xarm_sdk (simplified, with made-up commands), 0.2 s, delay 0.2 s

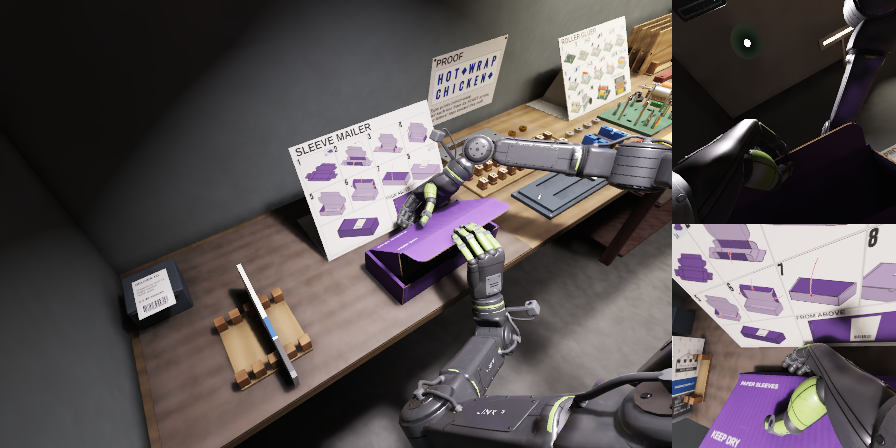R 569 -7 906, -37 82 -44, 77 1 -64, 75, tips 14 2 124, 21 92 126, 4 92 125, -12 94 121, -26 97 106. L 435 -44 958, 96 -23 17, 18 2 -98, 0, tips 17 -43 122, 22 -55 126, 4 -53 126, -13 -52 122, -27 -55 110. Base. Camera 117 441 1495, 64 -34 -69, -52 -85 -7
right.set_servo_cartesian([568.5, -6.8, 905.8, -124.6, -39.1, 48.1])
right.set_gripper_position(664)
right.move_thumb(13.6, 1.8, 124.0)
right.move_index(21.3, 92.1, 125.6)
right.move_middle(4.2, 91.6, 125.3)
right.move_ring(-12.4, 93.6, 121.5)
right.move_little(-26.1, 97.3, 105.9)
left.set_servo_cartesian([435.3, -43.9, 957.5, -80.0, 3.4, -102.8])
left.set_gripper_position(0)
left.move_thumb(16.7, -42.7, 122.5)
left.move_index(22.0, -55.2, 125.8)
left.move_middle(3.8, -53.0, 126.3)
left.move_ring(-13.1, -52.5, 122.3)
left.move_little(-27.1, -55.0, 110.5)
base.move(0.0, 0.0, 0.0)

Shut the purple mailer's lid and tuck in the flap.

right.set_servo_cartesian([568.5, -6.1, 904.8, -124.1, -38.6, 47.5])
right.set_gripper_position(663)
right.move_thumb(14.2, 1.7, 124.0)
right.move_middle(4.2, 91.8, 125.3)
right.move_ring(-12.5, 92.1, 121.5)
right.move_little(-28.8, 90.9, 108.6)
left.set_servo_cartesian([449.5, -41.5, 940.8, -80.4, 2.8, -102.3])
left.move_thumb(17.5, -59.5, 114.8)
left.move_index(20.1, -42.0, 120.7)
left.move_middle(4.9, -44.4, 121.5)
left.move_ring(-11.6, -47.8, 120.6)
left.move_little(-27.1, -50.9, 108.4)
